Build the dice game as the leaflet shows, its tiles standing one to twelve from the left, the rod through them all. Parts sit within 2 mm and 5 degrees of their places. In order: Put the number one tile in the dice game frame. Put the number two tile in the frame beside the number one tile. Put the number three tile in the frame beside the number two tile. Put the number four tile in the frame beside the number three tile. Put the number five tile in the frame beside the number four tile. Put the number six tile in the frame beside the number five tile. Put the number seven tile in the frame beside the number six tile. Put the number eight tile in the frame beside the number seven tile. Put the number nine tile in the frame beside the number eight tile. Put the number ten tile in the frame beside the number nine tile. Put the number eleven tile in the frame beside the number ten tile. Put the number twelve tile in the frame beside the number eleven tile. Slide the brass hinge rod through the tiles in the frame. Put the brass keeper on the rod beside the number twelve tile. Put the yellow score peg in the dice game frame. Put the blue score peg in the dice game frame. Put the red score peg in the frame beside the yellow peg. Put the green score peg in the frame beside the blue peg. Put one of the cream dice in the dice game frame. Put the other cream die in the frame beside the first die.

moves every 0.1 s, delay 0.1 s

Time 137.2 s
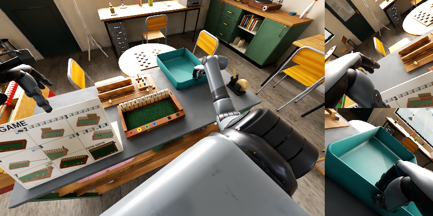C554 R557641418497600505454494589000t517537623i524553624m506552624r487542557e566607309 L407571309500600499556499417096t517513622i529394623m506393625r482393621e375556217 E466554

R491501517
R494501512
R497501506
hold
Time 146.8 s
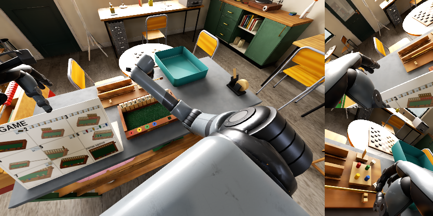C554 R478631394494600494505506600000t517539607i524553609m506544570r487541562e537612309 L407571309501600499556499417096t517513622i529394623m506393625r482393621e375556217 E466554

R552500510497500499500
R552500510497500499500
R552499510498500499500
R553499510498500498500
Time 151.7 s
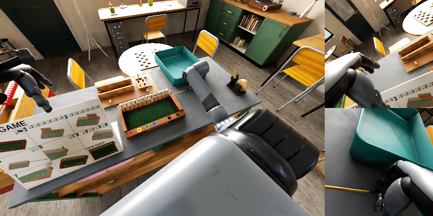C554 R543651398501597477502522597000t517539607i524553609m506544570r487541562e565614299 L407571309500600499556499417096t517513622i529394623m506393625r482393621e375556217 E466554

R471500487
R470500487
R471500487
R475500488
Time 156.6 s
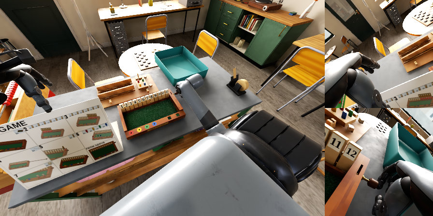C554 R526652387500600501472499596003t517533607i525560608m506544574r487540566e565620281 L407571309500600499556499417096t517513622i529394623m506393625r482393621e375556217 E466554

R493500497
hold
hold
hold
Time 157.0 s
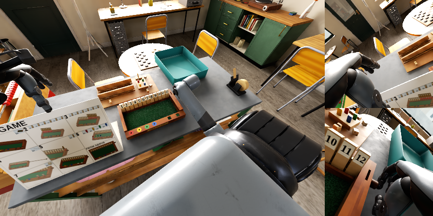C554 R524653386500600500472500596003t517533607i525560608m506544574r487540566e564621281 L407571309501600499556499417096t517513622i529394623m506393625r482393621e375556217 E466554

R499500499
R498500499
hold
R499500499i500500501
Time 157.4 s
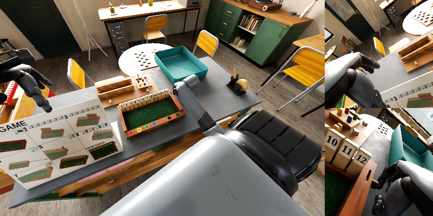C554 R523653386500600500472500596003t517533607i525561609m506544574r487540566e564621281 L407571309500600499556499417096t517513622i529394623m506393625r482393621e375556217 E466554

hold
hold
Ri500499500
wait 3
R499500500500500499500
hold
hold
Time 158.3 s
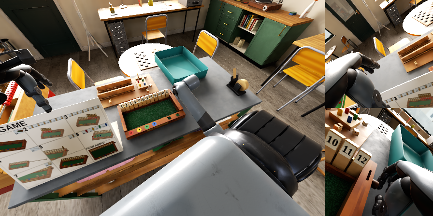C554 R523653386500600500472500596003t517533607i525560609m506544574r487540566e564621281 L407571309500600499556499417096t517513622i529394623m506393625r482393621e375556217 E466554

hold
hold
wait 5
Ri500500499
hold
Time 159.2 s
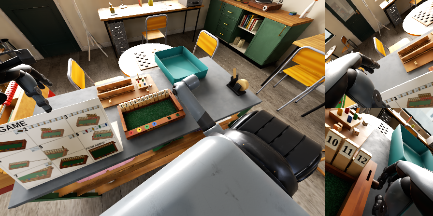C554 R523653386500600500472500596003t517533607i525560609m506544574r487540566e564621281 L407571309500600499556499417096t517513622i529394623m506393625r482393621e375556217 E466554

Ri500501500
hold
hold
hold
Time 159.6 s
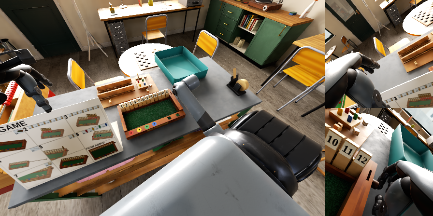C554 R523653386500600500472500596003t517533608i525560609m506544574r487540566e564621281 L407571309500600499556499417096t517513622i529394623m506393625r482393621e375556217 E466554

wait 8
Ri500500501
hold
hold
hold
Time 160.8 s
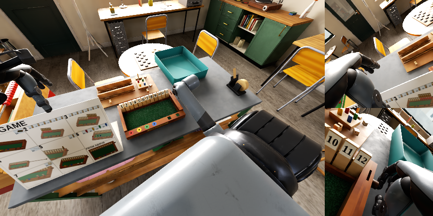C554 R523653386500600500472500596003t517533608i525560609m506544574r487540566e564621281 L407571309500600499556499417096t517513622i529394623m506393625r482393621e375556217 E466554

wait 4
Ri500500499
hold
hold
R503496501
R508489503
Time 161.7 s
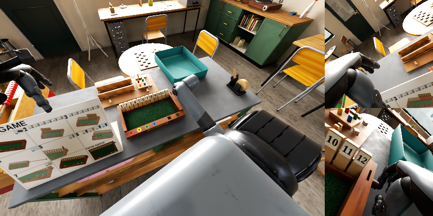C554 R524652386500600500472500596003t517533608i525560608m506544574r487540566e564621281 L407571309500600499556499417096t517513622i529394623m506393625r482393621e375556217 E466554

R507476503
R501462501
R499454503
R502453508500501500500e503491523
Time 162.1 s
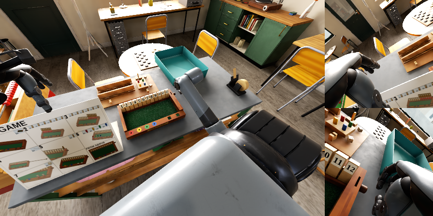C554 R525638387500600501472500596003t517533608i525560608m506544574r487540566e566619286 L407571309500600499556499417096t517513622i529394623m506393625r482393621e375556217 E466554

R509465515499502500500
R516483521499503500500
R514495517
R506499508
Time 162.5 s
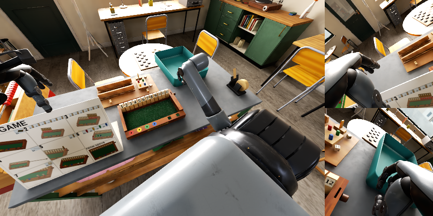C554 R530628394500600499475501597003t517533608i525560608m506544574r487540566e567615294 L407571309500600499556499417096t517513622i529394623m506393625r482393621e375556217 E466554

hold
R500499499
hold
hold
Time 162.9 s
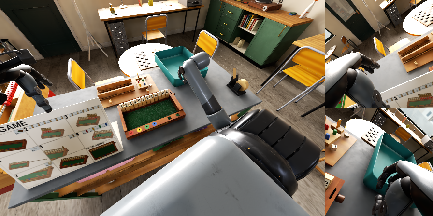C554 R530628394500600500475500597003t517533608i525560608m506544574r487540566e567615295 L407571309501600499556499417096t517513622i529394623m506393625r482393621e376556217 E466554

hold
R500501500
R500501500
hold
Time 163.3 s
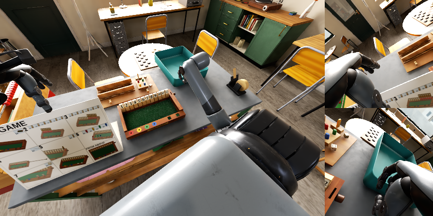C554 R530628394500600500475500597003t517533608i525560608m506544574r487540566e567615294 L407571309501600499556499417096t517513622i529394623m506393625r482393621e375556217 E466554

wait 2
Rt500499501i500502503
Rt500491509i501512512
Rt499475516i502529517
Rt500463513i503538511
Rt501467506i503531502
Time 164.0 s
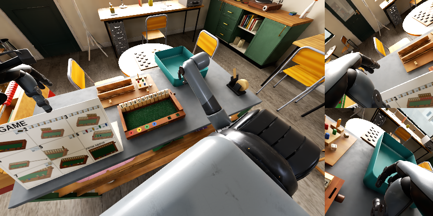C554 R530628394500600500475500597030t516516621i527582625m506544574r487540566e567615294 L407571309501600499556499417096t517513622i529394623m506393625r482393621e375556217 E466554

Rt501479499
Rt500490498
Rt500495499
hold
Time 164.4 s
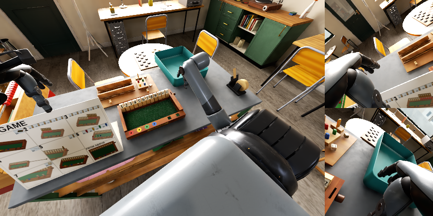C554 R530628394500600500475500597069t517489622i529605624m506544574r487540566e567615294 L407571309501600499556499417096t517513622i529394623m506393625r482393621e375556217 E466554

R501499501t500509502i500498501
R507499508500502500500t500512502i499492501
R514498517500503500500t500514501i499489501
R522497527500503501500i499488500
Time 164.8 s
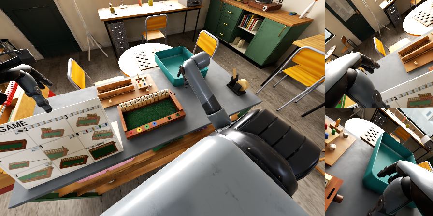C554 R532628397501600500477501597060t517495623i528599625m506544574r487540566e567614297 L407571309501600499556499417096t517513622i529394623m506393625r482393621e375556217 E466554

R528496535500504501500i499489500
R532495539501505500500i499488500
R533496539501505500500t500503498i499488500
R532498538501505500500t500508500i499488500
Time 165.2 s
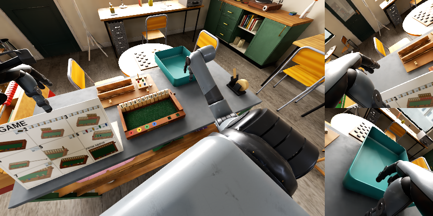C554 R545626412500600499483500599044t517503624i527584625m506544574r487540566e567607307 L407571309500600499556499417096t517513622i529394623m506393625r482393621e375556217 E466554

R528502534501504500500t500512500i499489500
R519509523501503499500t500511500i500495500
R509513512t500509500i500496500
R503510504t500503500i500499500
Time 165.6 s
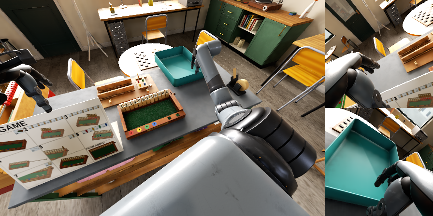C554 R555628425500600500488500599026t517516624i526573625m506544574r487540566e566602314 L407571309500600499556499417096t517513622i529394623m506393625r482393621e375556217 E466554

Rt500504499i499490498m500500499
Rt499500500i500499500m500500501
Rt500502500i500499500
Rt500502500i501505501m500500501
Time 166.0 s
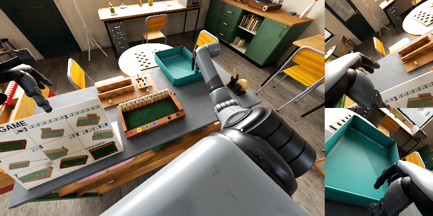C554 R556630426500600500488500599019t517519623i525567624m506544574r487540566e566602314 L407571309501600499556499417096t517513622i529394623m506393625r482393621e375556217 E466554

hold
R500503500t500505500i500496500
R500509499t500505500
R501514499
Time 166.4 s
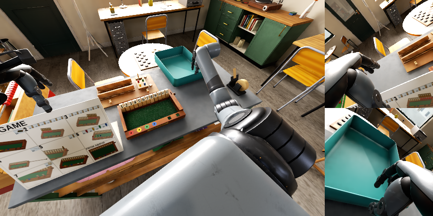C554 R556631426500600500488500599017t517523623i525568625m506544575r487540566e566602314 L407571309501600499556499417096t517513622i529394623m506393625r482393621e375556217 E466554

R501516499t500504500i500495500
R500515499t500503500i500496500
R500514499499500500500t500503500i500495500
R500511499t500504500i500495500
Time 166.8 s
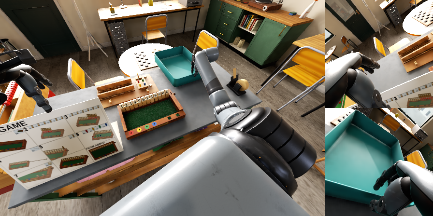C554 R556638425500600500488500599009t517527623i525562625m506544575r487540566e565604313 L407571309500600499556499417096t517513622i529394623m506393625r482393621e375556217 E466554

R500507499i500495500
R500504499t500504500i500495500
Rt500504500i500495500
Rt500504500i500495500
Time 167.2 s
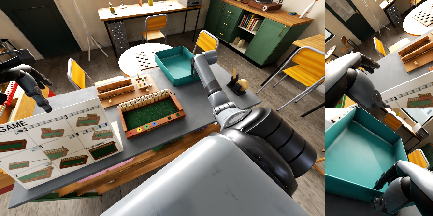C554 R556641425500600499488501599002t517531623i524556625m506544575r487540566e565604313 L407571309501600499556499417096t517513622i529394623m506393625r482393621e375556217 E466554

Rt500504500i500495500
Rt500504500i500499499
Rt500504500i500500499
R502500497t499504500i500500499
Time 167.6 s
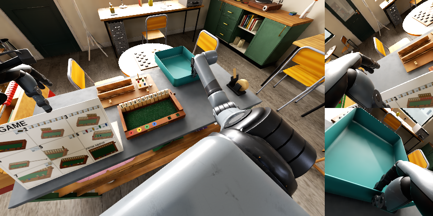C554 R556641425500600499488501599000t517536624i524553626m506544575r487540566e565604313 L407571309501600499556499417096t517513622i529394623m506393625r482393621e375556217 E466554

R505500493t500503499i499492498
R508500488t501510496i499485494m500500497r500501498
R511500484t502517493i498479490r500500497
R513499479t503520492i498479490m500500497
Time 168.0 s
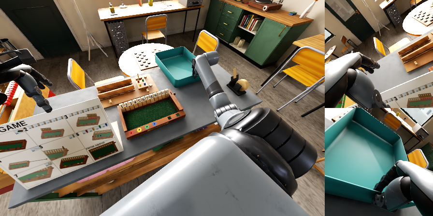C554 R558641421500600499489501599000t516537623i524550625m506544574r487541565e568606308 L407571309501600499556499417096t517513622i529394623m506393625r482393621e375556217 E466554

R514499476m500500497r500500497
R515499474500499501500m500500497r500500497
R516499474m500500497r500500497
R516499474m500500497r500500497
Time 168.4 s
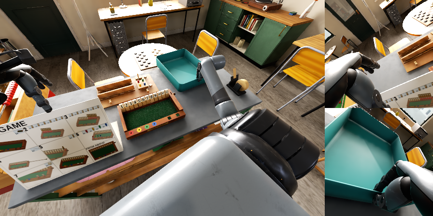C554 R564641411500600500488500599000t516537623i524550625m506544570r487540561e574610298 L407571309501600499556499417096t517513622i529394623m506393625r482393621e375556217 E466554

R515499475
R515499474500499500500m500500497r500501498
R516499474
R516499474t505519493m500500497r500501498
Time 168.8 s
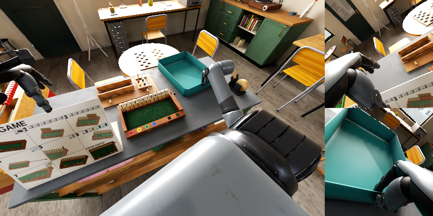C554 R571641399500600500487500599000t515538623i524550625m506544566r487541558e578612287 L407571309501600499556499417096t517513622i529394623m506393625r482393621e375556217 E466554

R516499474
R515500474
R516499474m500501499r500501499
R516499474499499500500t505516494i499482492
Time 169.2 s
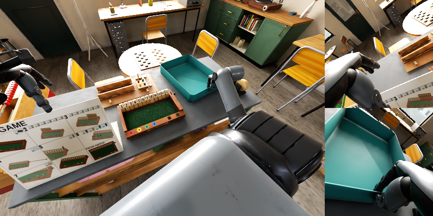C554 R578641388500600500487500599000t516538623i524550625m506544564r487542557e582613276 L407571309501600499556499417096t517513622i529394623m506393625r482393621e375556217 E466554

R516499474t505514495i499484493
R515499476t504508497i499490496r500501500
R513500478500499500500t504509497
R510499482t504511497i499492497
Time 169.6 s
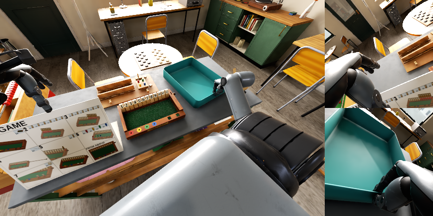C554 R585641377500600500486500599000t516536623i524549624m506545563r486543556e584613266 L407571309501600499556499417096t517513622i529394623m506393625r482393621e375556217 E466554

R508499486
R505499491
hold
hold
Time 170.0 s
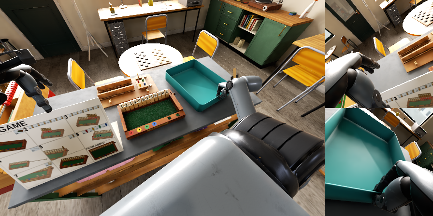C554 R588641372500600500485500599000t516536623i524550625m506545563r486543556e585612262 L407571309500600499556499417096t517513622i529394623m506393625r482393621e375556217 E466554

hold
hold
hold
R500498500
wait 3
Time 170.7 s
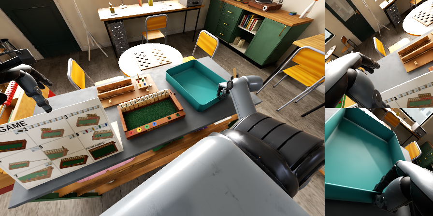C554 R588641372500600500485500599000t516534624i524549625m506545563r486543556e585612262 L407571309500600499556499417096t517513622i529394623m506393625r482393621e375556217 E466554

Rt502505499i500496499
Rt500499500i500501500
hold
Rt500499500i500502501
R500498499t500499500i500503501
Rt501498500i501505501
Rt501492499i501515500m500499504r500498504
Rt501488500i502516500m500500506r500497506
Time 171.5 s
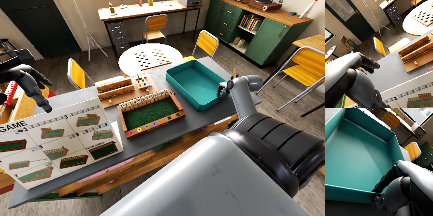C554 R588640372500600500485500599002t516531624i524554626m506545564r486543557e585612262 L407571309500600499556499417096t517513622i529394623m506393625r482393621e375556217 E466554

R500501500t500484500i502521500m500500506r500498507
Rt500487500i501515499m500500506r500499506
Rt500494500m500499505r500500504
Rt500499500m500499504
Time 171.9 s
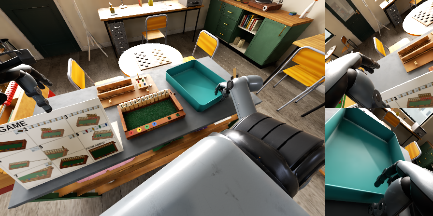C554 R588641372500600500485500599028t517515624i526575625m506544572r487540565e585612262 L407571309500600499556499417096t517513622i529394623m506393625r482393621e375556217 E466554

Rt500502500i500501500r500500501
Rm500500501r500500501
Rt500501500
R500499500
R500498500
R500497500
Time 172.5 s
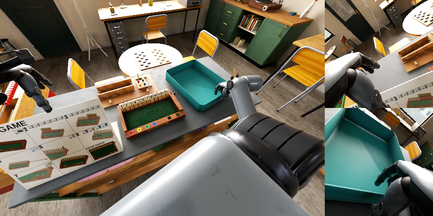C554 R588640372500600500485500599026t517517624i526576625m506544575r487540567e585612262 L407571309500600499556499417096t517513622i529394623m506393625r482393621e375556217 E466554

R500492500
R500483500
R502473500
R505464500
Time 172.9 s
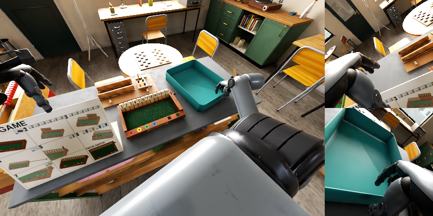C554 R588635372500600500485500599026t517517624i526576625m506544575r487540567e587611263 L407571309500600499556499417096t517513622i529394623m506393625r482393621e375556217 E466554

R508462500
R509466500
R507477501
R503490501
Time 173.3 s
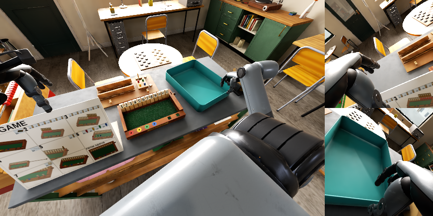C554 R591620372500600500485500599026t517517624i526576625m506544575r487540567e591607267 L407571309501600499556499417096t517513622i529394623m506393625r482393621e375556217 E466554

hold
hold
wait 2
R500501500
hold
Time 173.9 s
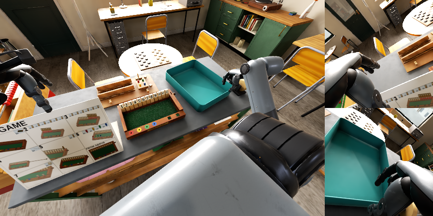C554 R591619372500600500485500599026t517517624i526576625m506544575r487540567e592607267 L407571309500600499556499417096t517513622i529394623m506393625r482393621e375556217 E466554

hold
hold
R500498499 L500498500
R500492499e499493500 L500492500e500492500
R500484500e499484500 L500484500e500483500
